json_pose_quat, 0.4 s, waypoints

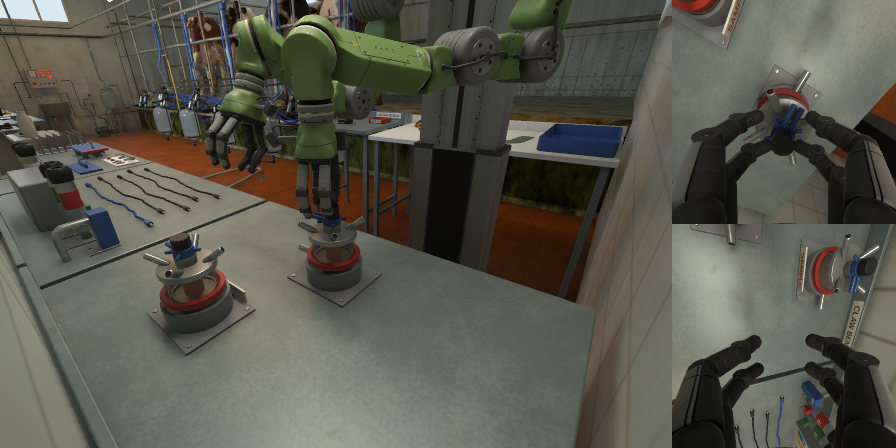R 568 -236 214, 40 -3 -92, 92 7 39, 49, tips 18 -32 146, 18 32 146, -18 33 146, -18 -33 147. L 538 -12 160, 0 0 -100, -87 -49 0, 46, tips 19 31 147, 18 -30 147, -18 -21 144, -18 19 145. Base. Camera 928 365 383, -67 -60 -44, -65 76 -4
{"right": {"position": [0.568, -0.236, 0.214], "rotation": [0.157, 0.668, 0.716, 0.128], "gripper": 0.049, "thumb": [0.018, -0.032, 0.146], "index": [0.018, 0.032, 0.146], "middle": [-0.018, 0.033, 0.146], "ring": [-0.018, -0.033, 0.147]}, "left": {"position": [0.538, -0.012, 0.160], "rotation": [0.001, 0.862, -0.507, 0.000], "gripper": 0.046, "thumb": [0.019, 0.031, 0.147], "index": [0.018, -0.030, 0.147], "middle": [-0.018, -0.021, 0.144], "ring": [-0.018, 0.019, 0.145]}, "base": [0.000, 0.000, 0.000]}

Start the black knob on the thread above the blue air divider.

{"right": {"middle": [-0.018, 0.034, 0.146], "ring": [-0.018, -0.033, 0.146]}, "left": {"position": [0.522, -0.012, 0.158], "rotation": [0.000, 0.547, -0.837, -0.001], "index": [0.018, -0.031, 0.147], "middle": [-0.018, -0.006, 0.140], "ring": [-0.018, 0.005, 0.140]}}
